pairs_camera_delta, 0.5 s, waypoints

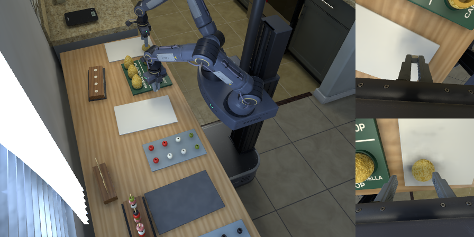R -209 -486 1813, 0 63 78, -36 -72 59, 67. L -113 -160 1517, 1 63 78, 79 -48 38, 12. Base. Camera 1191, 0 -63 -78

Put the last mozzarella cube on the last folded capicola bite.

R: position x=+1 y=-5 z=+32 rotation rx=+0.2 ry=-0.1 rz=+0.2 | L: position x=-7 y=-88 z=+81 rotation rx=-0.1 ry=+8.7 rz=+10.7 grip=-1 | base forward=+0 left=+0 turn_left=+0.0
